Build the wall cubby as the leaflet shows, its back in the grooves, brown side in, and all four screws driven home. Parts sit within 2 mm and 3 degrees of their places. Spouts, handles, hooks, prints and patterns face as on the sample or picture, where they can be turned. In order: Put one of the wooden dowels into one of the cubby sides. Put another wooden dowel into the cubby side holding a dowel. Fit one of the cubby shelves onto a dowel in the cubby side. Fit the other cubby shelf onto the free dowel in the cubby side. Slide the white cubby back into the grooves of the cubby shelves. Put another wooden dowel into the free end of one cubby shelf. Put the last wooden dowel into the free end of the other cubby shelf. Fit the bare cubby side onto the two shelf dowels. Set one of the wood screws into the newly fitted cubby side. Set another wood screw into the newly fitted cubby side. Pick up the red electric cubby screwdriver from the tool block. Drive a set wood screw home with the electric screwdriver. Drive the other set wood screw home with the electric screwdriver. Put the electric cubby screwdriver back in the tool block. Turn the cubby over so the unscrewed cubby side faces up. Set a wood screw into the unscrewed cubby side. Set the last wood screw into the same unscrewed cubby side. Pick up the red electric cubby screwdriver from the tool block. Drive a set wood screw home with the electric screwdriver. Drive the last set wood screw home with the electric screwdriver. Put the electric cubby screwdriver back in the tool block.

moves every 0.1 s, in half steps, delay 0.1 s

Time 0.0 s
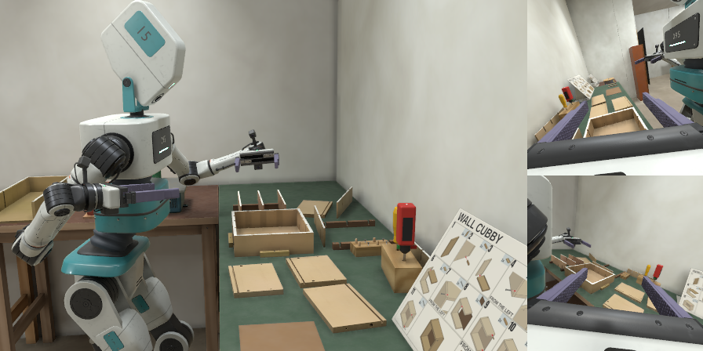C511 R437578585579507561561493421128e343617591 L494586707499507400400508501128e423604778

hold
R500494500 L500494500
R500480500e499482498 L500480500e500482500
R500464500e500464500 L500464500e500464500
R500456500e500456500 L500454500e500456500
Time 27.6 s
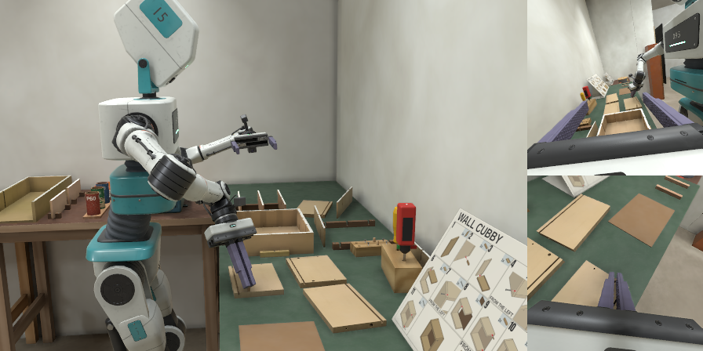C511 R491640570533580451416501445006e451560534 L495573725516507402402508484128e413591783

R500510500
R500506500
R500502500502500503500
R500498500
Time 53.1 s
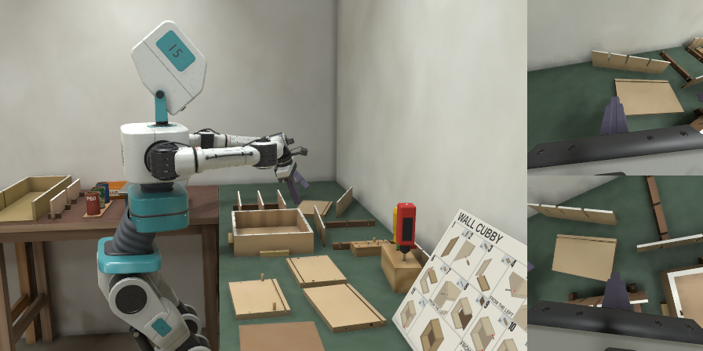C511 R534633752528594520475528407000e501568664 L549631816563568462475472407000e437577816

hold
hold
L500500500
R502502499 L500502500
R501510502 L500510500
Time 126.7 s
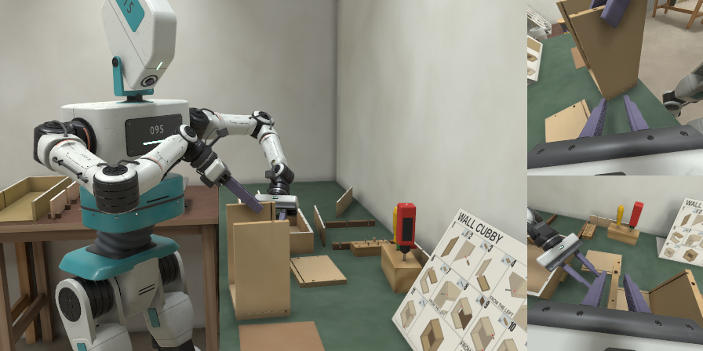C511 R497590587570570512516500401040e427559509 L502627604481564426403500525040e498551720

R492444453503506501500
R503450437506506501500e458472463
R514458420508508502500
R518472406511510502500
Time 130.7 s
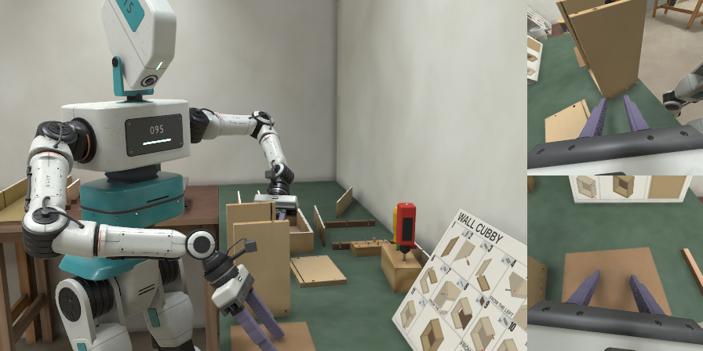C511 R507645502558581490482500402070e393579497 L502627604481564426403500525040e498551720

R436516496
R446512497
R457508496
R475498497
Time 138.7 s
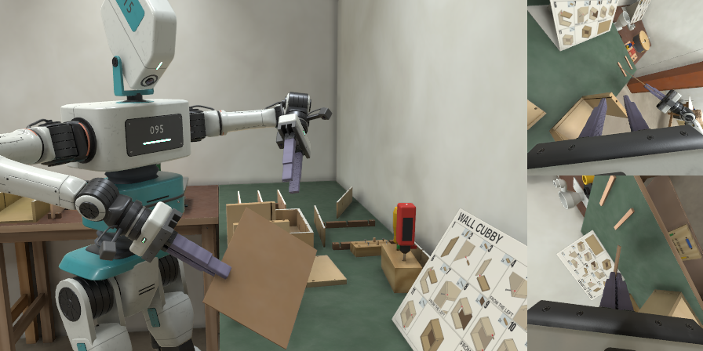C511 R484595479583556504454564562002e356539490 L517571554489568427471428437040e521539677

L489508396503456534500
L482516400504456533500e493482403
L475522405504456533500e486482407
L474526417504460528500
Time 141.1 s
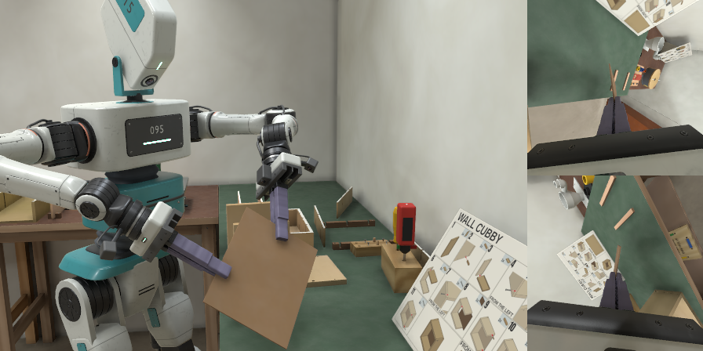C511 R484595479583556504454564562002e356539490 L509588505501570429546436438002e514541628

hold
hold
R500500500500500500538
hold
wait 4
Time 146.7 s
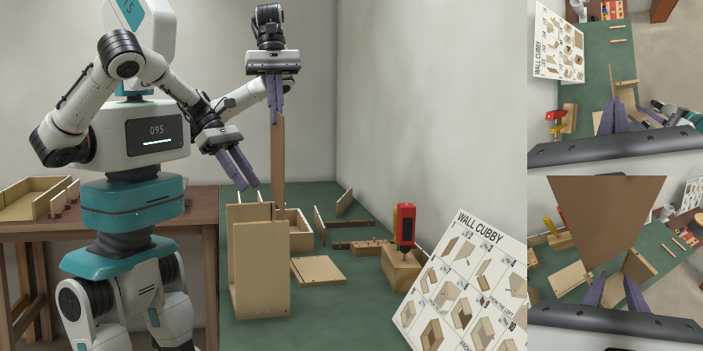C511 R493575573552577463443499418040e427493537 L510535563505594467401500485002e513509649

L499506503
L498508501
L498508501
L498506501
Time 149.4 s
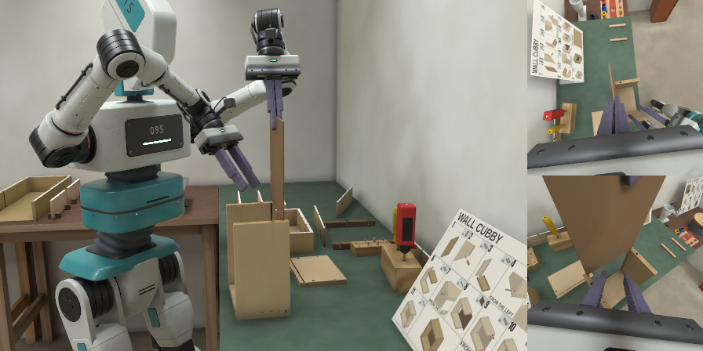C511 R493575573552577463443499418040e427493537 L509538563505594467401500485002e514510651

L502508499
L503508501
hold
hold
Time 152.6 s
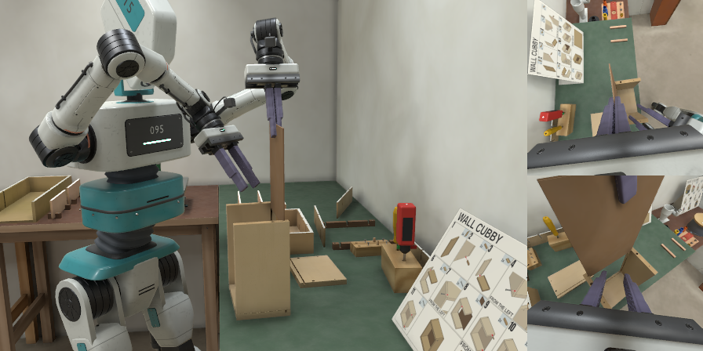C511 R493575573552577463443499418040e427493537 L509542565506593464401500484002e516513655

hold
hold
L500508500
L500516500
L502528499
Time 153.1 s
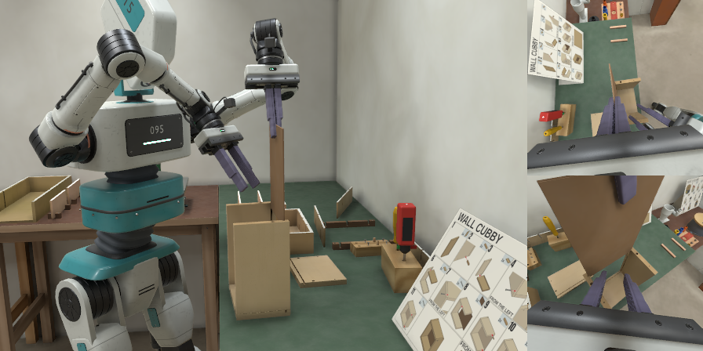C511 R493575573552577463443499418040e427493537 L509543565506593464401500484002e516513656

L501536497
L499546498
L500554500
L502556499
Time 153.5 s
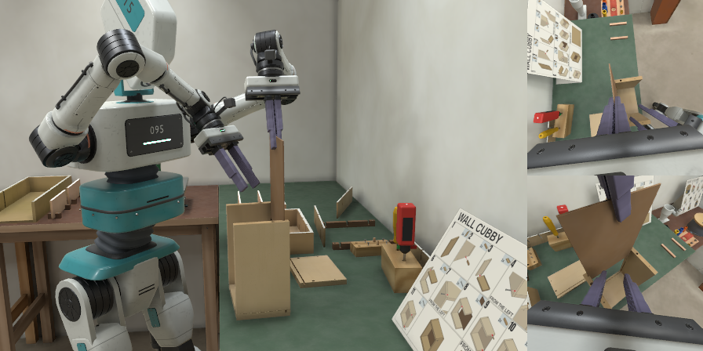C511 R493575573552577463443499418040e427493537 L509551565506593464401500484002e518517657

L501558497
L499558498
L500558500
L500556500
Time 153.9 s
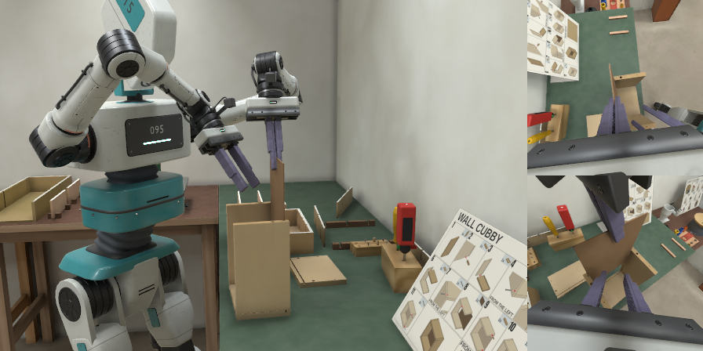C511 R493575573552577463443499418040e427493537 L509564565506593464401500484002e520523659

L501558497
L501558497
L499556498
L500556500e504520510
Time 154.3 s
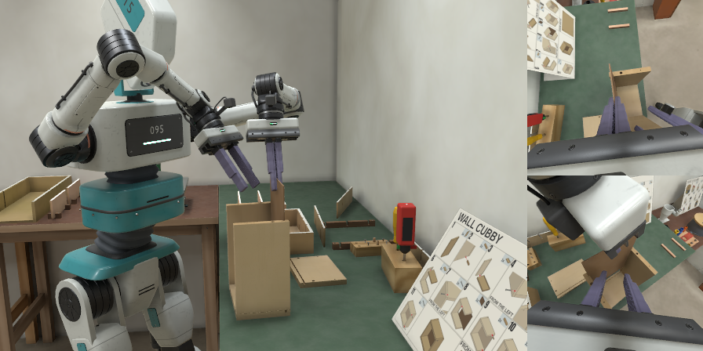C511 R493575573552577463443499418040e427493537 L509577565506593464401500484002e521530661

L500554500
L499546498
L499538498
L499530498498500501500
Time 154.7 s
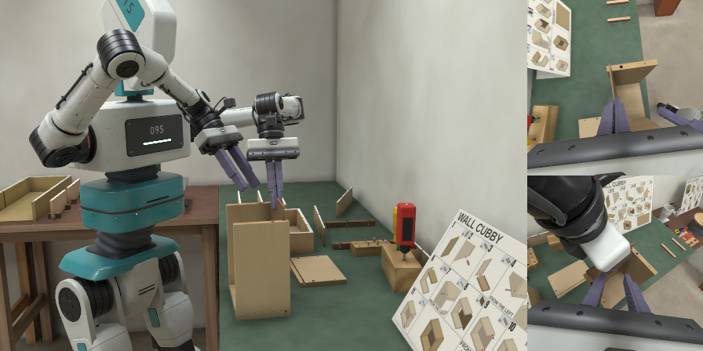C511 R493575573552577463443499418040e427493537 L509589565506593464401500484002e522534662

L500522500
L499516498
L499512498
L499508498
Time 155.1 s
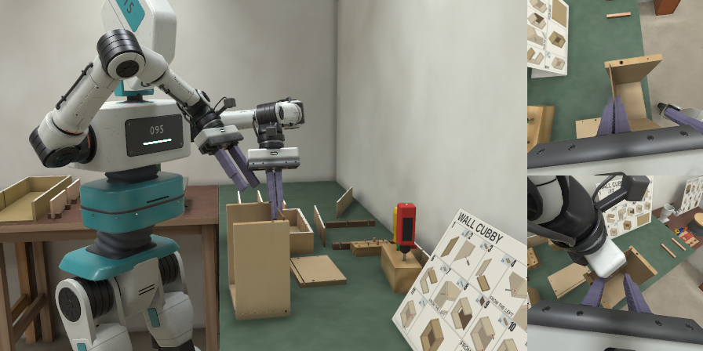C511 R493575573552577463443499418040e427493537 L509594565506593464401500484002e522537662

hold
L500504500
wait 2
R493500493502496499500 L499504498498500501524
R484498486503492498500
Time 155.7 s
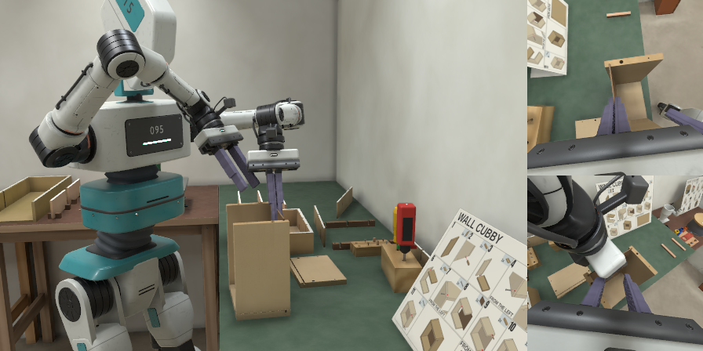C511 R493575573552577463443499418040e427493537 L509595565506593464401500484002e522537662

R473496477504488500500 L500502500
R468494468504488500500 L502500503498500501500
R463492453503490501500 L505494508
R461490449506488501500 L501482509
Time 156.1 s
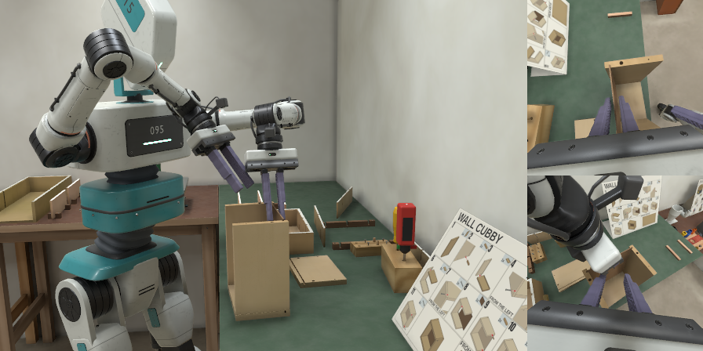C511 R488575570556577469450502414040e421493528 L509595564507594466402501482026e522536660

R459488439504490502500 L500466512
R456486426502492506500e410514429 L502454515497500499492
R454480416501496509500e399516434 L511452524497494499500
R452474410501498509500e393526440 L521458534497490499500
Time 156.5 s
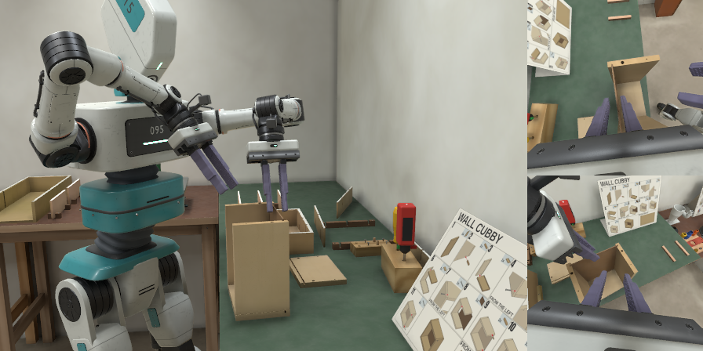C511 R479572556556579476457504410040e404496511 L509588567506593463402500483026e522535664

R452470405500500507500e391534448 L538472545497482499500
R451468403497500507500e393538459 L552486552496474498500
R451464403497500507500e397542468 L563502562495468496500
R450462406498500504500e401548478 L569520572495464496500
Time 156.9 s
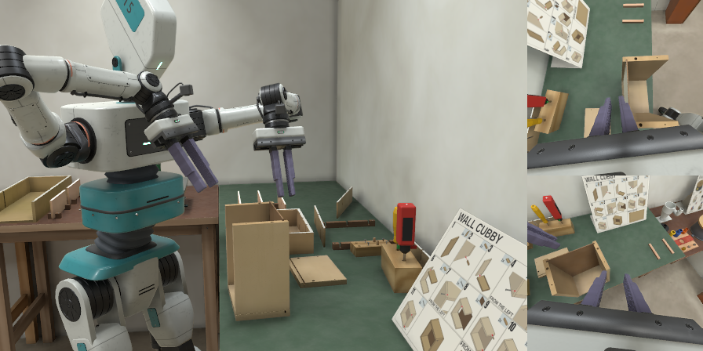C511 R469566535552582477458502409040e379503499 L517581576512592462405500470018e521533675

R448464407498496501500e403558486 L574532579496462498500
R449466412498494501500e409560491 L576540582497460495500
R454470423497494499500e425554498 L577546584497458495500
R460476437497494499500 L575552588497456495500
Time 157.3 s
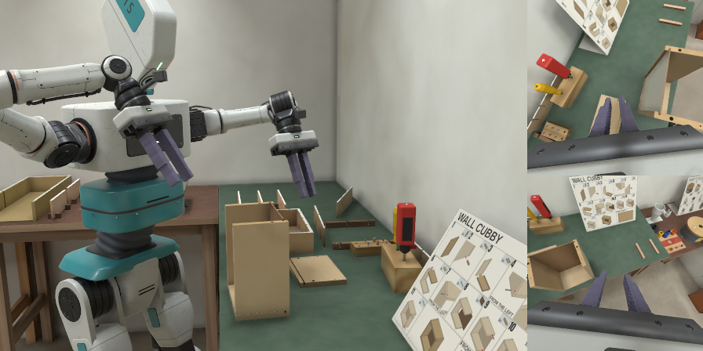C511 R458558515552583479461501408040e357516495 L533587593526590464417501444018e517537692

R473484453497494499500 L575554588498456494500
R483492470499496498500 L572558587498458494500
R493498485 L570558588498458494500
L568558589498458494500
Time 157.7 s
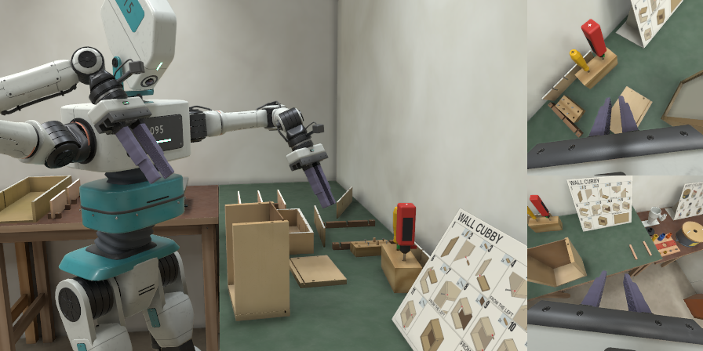C511 R451554504554582481465501406040e348524495 L549599613540588473440502420018e510543705

R500500500 L567558588497458492500e478508533
L568558589497458492500e482504523
L568554589496458493500
L567554588497460495500
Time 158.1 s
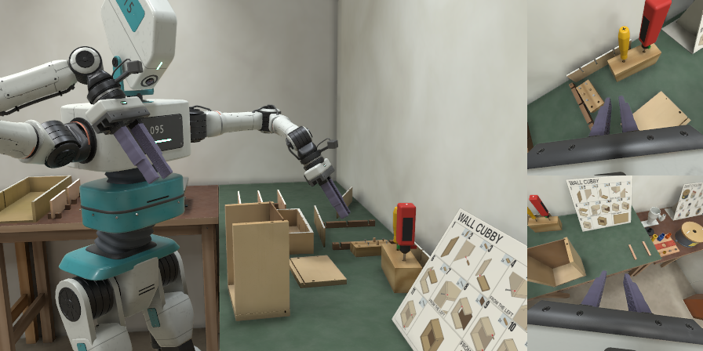C511 R451554504554582480465500406040e347525495 L564612633551585486469503405018e505545713

L561550577497464495500
L550542563497470495500
L536528546498478497500
L523518528498486497500
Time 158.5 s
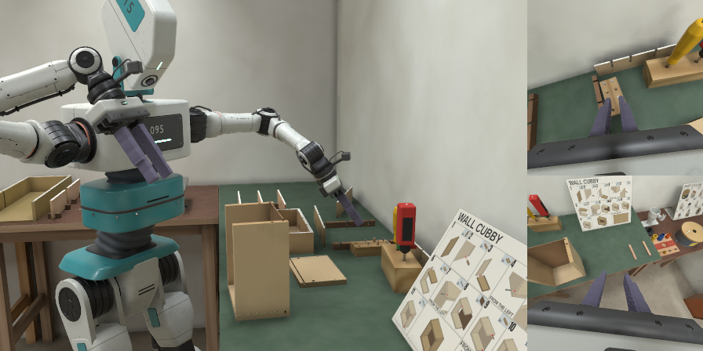C511 R451554504554582480465500406040e347525495 L577623650556583498496501400018e503547714

L510510512499494498500
hold
hold
hold
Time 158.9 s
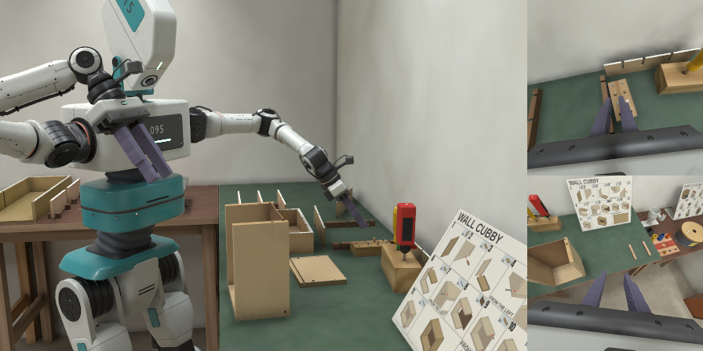C511 R451554504554582480465500406040e347525495 L580626654557582501502500400018e504548714

hold
L513504499
L528512499
L535518499
L538522500
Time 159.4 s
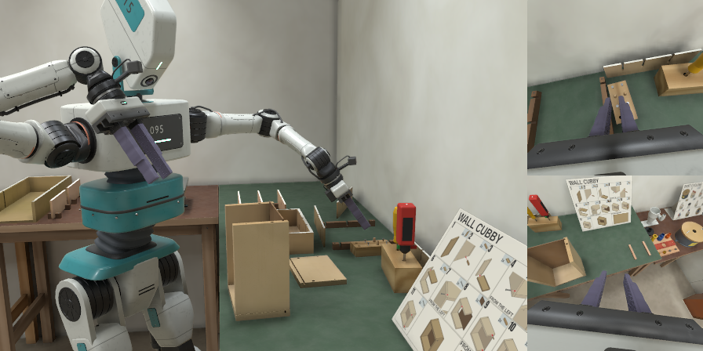C511 R451554504554582480465500406040e347525495 L583627654557582501502500400018e505548713

L532524499
L523524499
L513522501
L506520501500500500482
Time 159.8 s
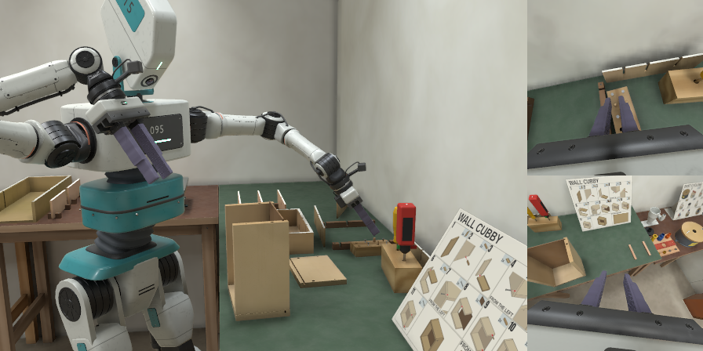C511 R451554504554582480465500406040e347525495 L589632654557582501502500400018e508550708

L500514500
L500508500
L500504500
hold
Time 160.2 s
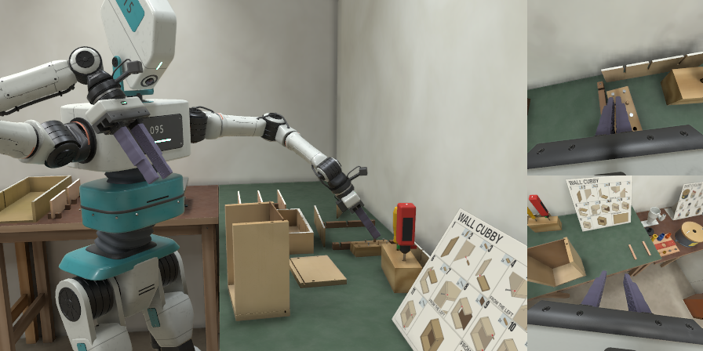C511 R451554504554582480465500406040e347525495 L590635654557582501502500400004e509551707

hold
hold
hold
hold
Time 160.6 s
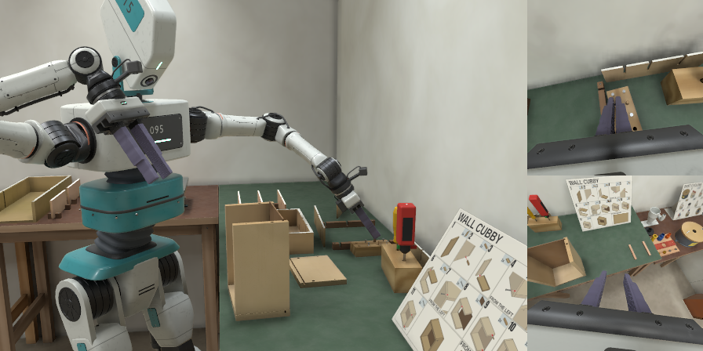C511 R451554504554582480465500406040e347525495 L590635654557582501502500400004e509551707

hold
L498502501
L498498501
L498486501
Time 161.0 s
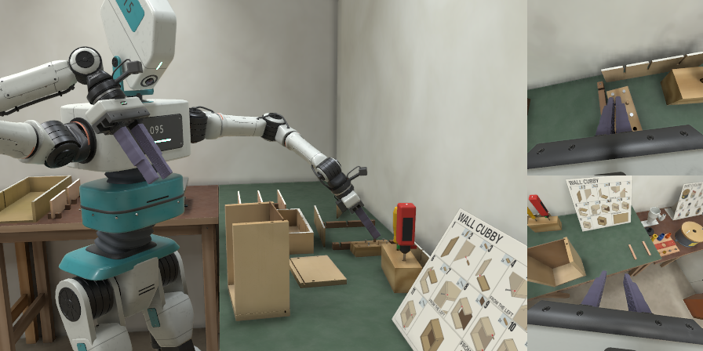C511 R451554504554582480465500406040e347525495 L590635654557582501502500400004e508551707

L500474500
L498464497500502500500
L493456488501504497500
L480452472502508496500
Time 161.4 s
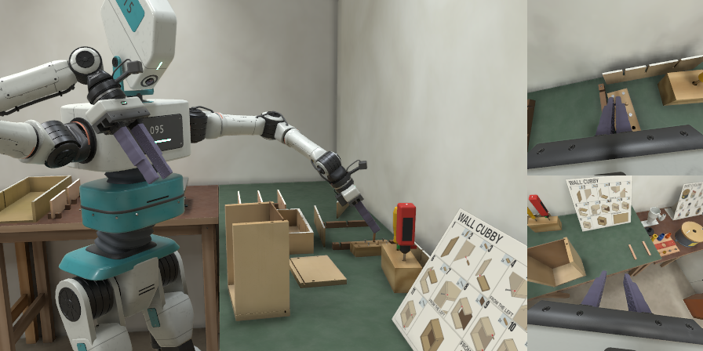C511 R451554504554582480465500406040e347525495 L590629653557582501501500400004e508550709

L470450453505514492500e501484502
L457448432506520491500
L446448416506524491500
L441450407505526492500
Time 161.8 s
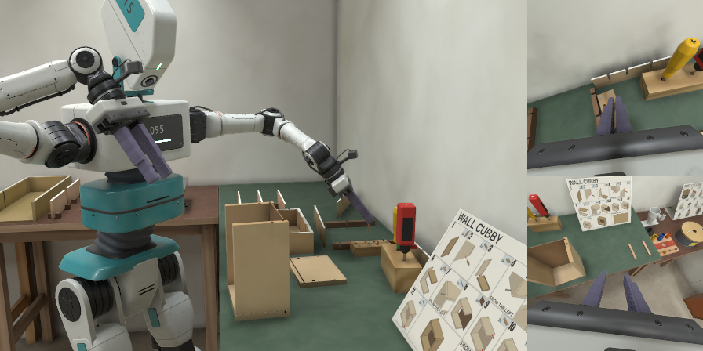C511 R451554504554582480465500406040e347525495 L582618641562579496489504401004e507547709

L440450405505528492500
L440446405505528492500
L440446405503526493500e525486461
L440446405502524496500e525482453
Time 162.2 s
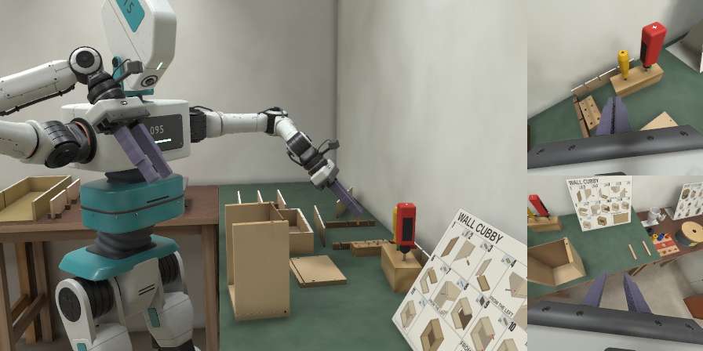C511 R451554504554582480465500406040e347525495 L569606620565575486469509405004e511546704

L438446406502524499500e524480449
R500500500 L436446406502524499500
L436446406502524499500
L435446409500524500500
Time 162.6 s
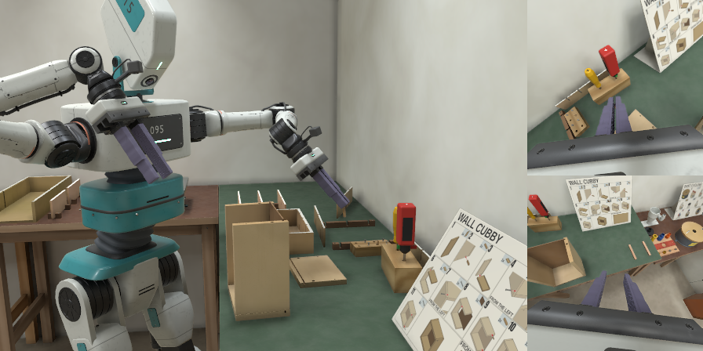C511 R451554504554582480465500406040e347525495 L555594599562574476453511413004e517542693

L433446410499524503500
L431448409499524503500e513466430
L428452408499524503500
L426454409500524504500
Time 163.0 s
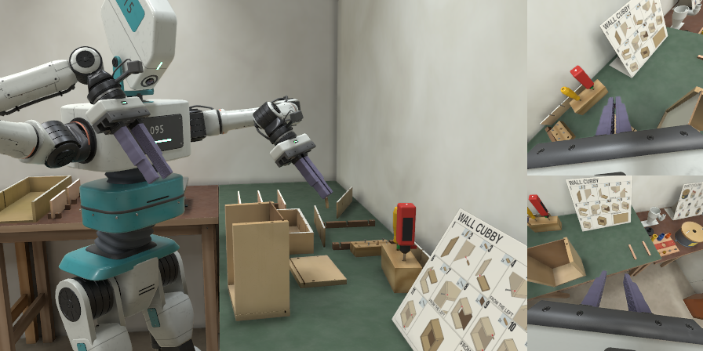C511 R451554504554582480465500406040e347525495 L540582579556575465438511423004e521536678

L423458412500522507500
L421466413499522510500
L421474417499522510500e492478427
L423486423499522510500
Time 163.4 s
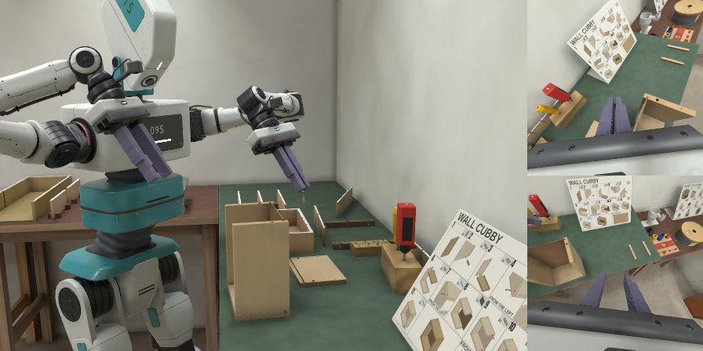C511 R451554504554582480465500406040e347525495 L524574559545578457425507434004e521531660

L429498429499520510500
L442510442501514509500
L458516456501512509500
L474518469
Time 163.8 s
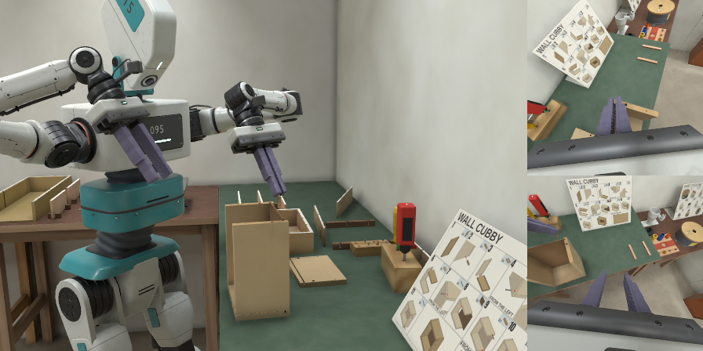C511 R451554504554582480465500406040e347524495 L509574545534581452417502445004e519529646

L487514482499504503500
hold
L499502498
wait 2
L500506500
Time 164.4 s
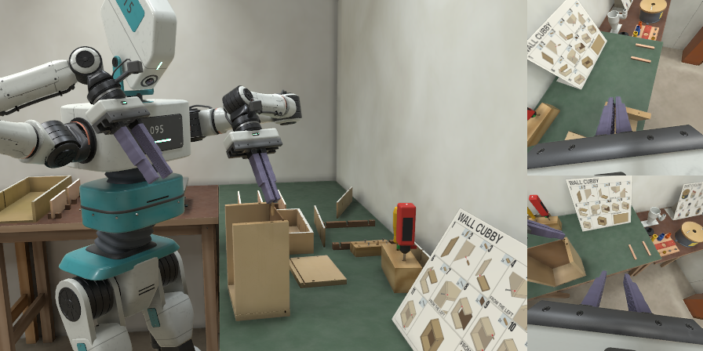C511 R451554504554582480465500406040e347525495 L507576542530582451415500447004e518531642

L499512498
L499518498
L501518497
L501516497
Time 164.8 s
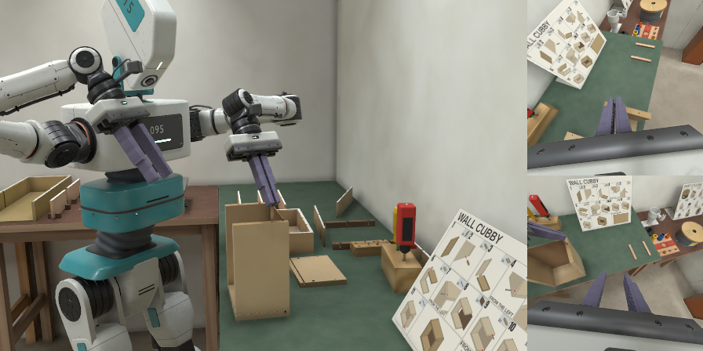C511 R451554504554582480465500406040e347525495 L507578541530582451415500447004e519532641

L500512500
L500508500
L501508502
hold
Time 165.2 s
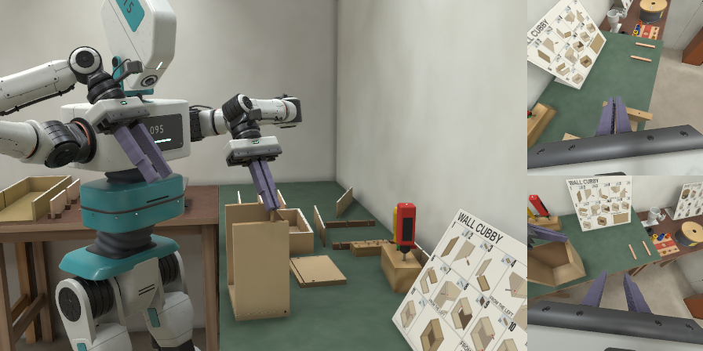C511 R451554504554582480465500406040e347525495 L507581541531581450415500447004e519534641

hold
L499512503
L499518503
L499526503
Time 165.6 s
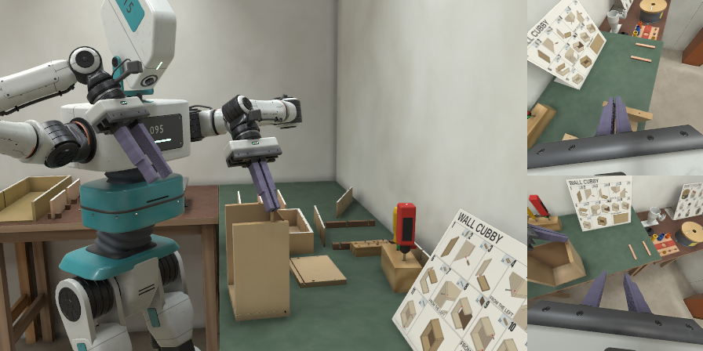C511 R451554504554582480465500406040e347525495 L507581541531581450415500447004e519534642

L499534503
L499542503
L499550503
L499554503
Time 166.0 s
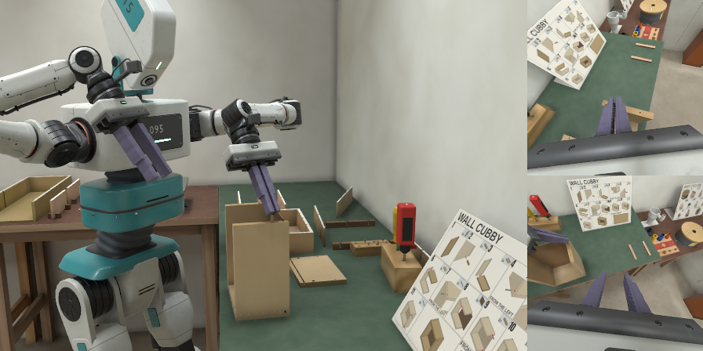C511 R451554504554582480465500406040e347524495 L507584541532580449415500447004e519536642

L499558503
L499560503
L499558503
L499556503
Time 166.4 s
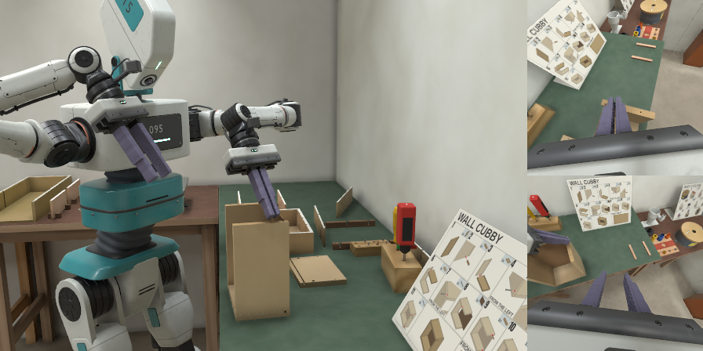C511 R450554504554582480465500406040e347525495 L507585541532579448415500447004e519537642

L499556503
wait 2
L499544503
L499534503e497502492
L500522500e497496492
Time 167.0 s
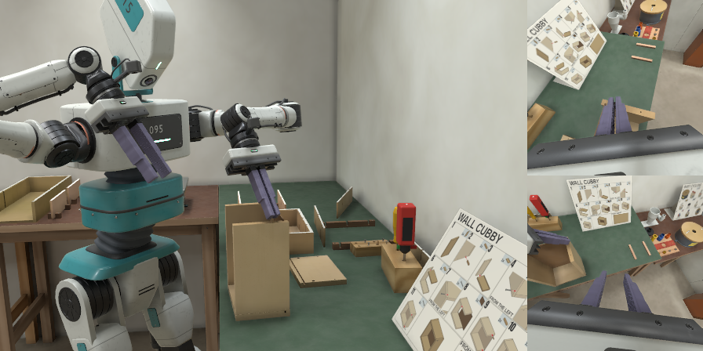C511 R450554504554582480465500406040e347525495 L507586541532579448415500447004e519537642

L501512502509500506518e497496492
L501506502e498492497
L500500500e498492497
L500496500e499494498
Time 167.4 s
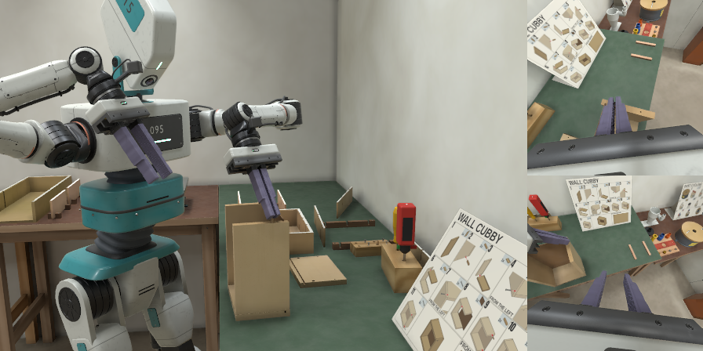C511 R451554504554582480465500406040e347525495 L507586541531581450415500447006e519535642

L501486502e499494498
L504476507
L511468514500498500496
L525466532500494500500
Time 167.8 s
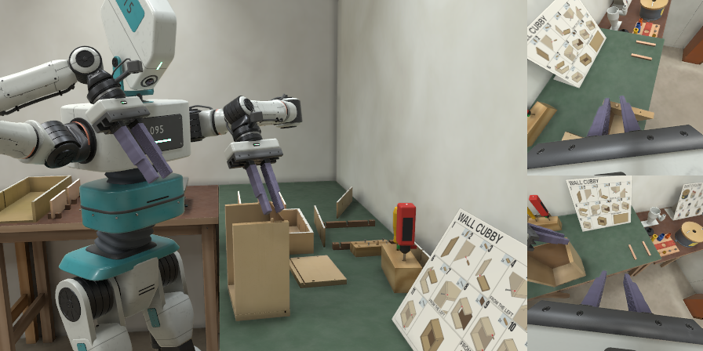C511 R451554504554582480465500406040e347525495 L507582542530582451415500447022e519534642

L535468549498490501500
L551482569498488501500
L564496583498486501500
L570512588498484501500
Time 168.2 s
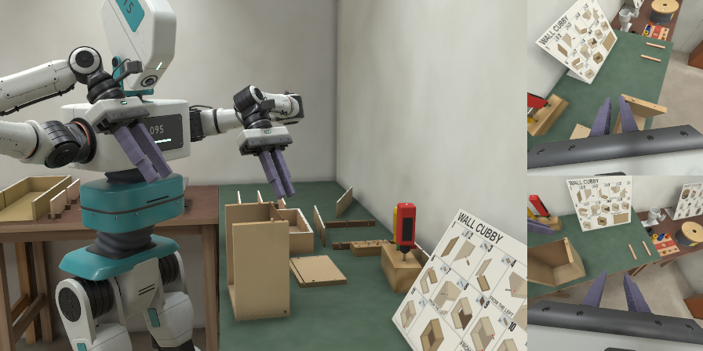C511 R451554504554582480465500406040e347525495 L516576554533581453420499441018e521532653

L571522593498482501500e502516596
L571532593500484500500e496520598
L569536591500484500500e489522595
L568542589501484502500e483522589
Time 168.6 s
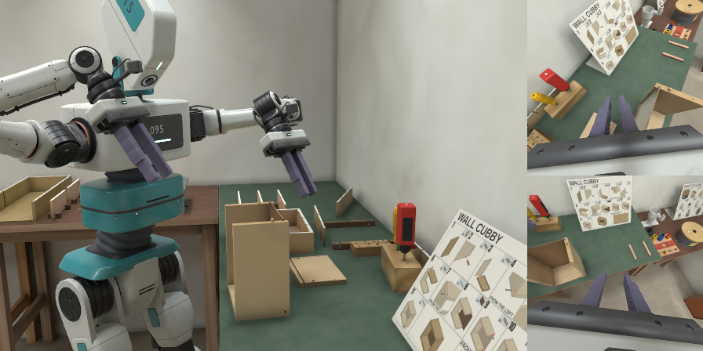C511 R451554504554582480465500406040e347525495 L532581575539581456428497431018e521536675

L568546589501484502500
L567550590500484500500
L566552589502484499500
L563556588502484499500
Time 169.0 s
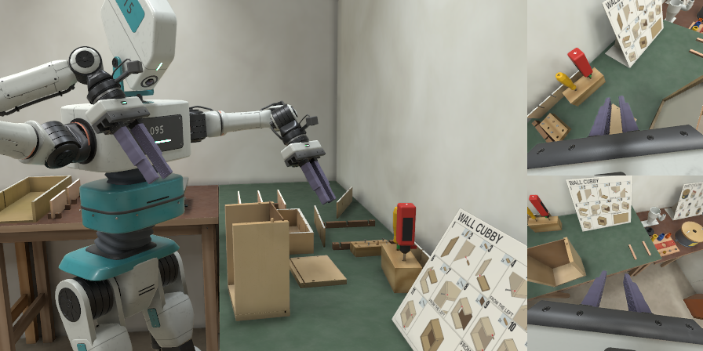C511 R451554504554582480465500406040e347525495 L546592595543581461436497423018e516542694

L562558586503482501500
L561558589503482501500
L561556589502482499500
L558558588502482499500
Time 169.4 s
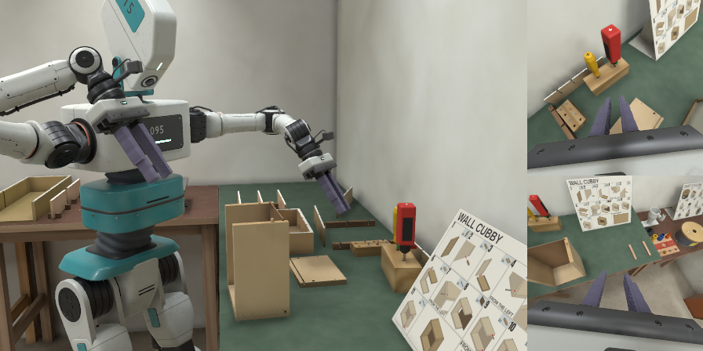C511 R451554504554582480465500406040e347525495 L560604614548582468447498415018e509546707

L558558588502482499500e475498535
L559556590502480499500
L558550591502480499500
L549548585503480501500
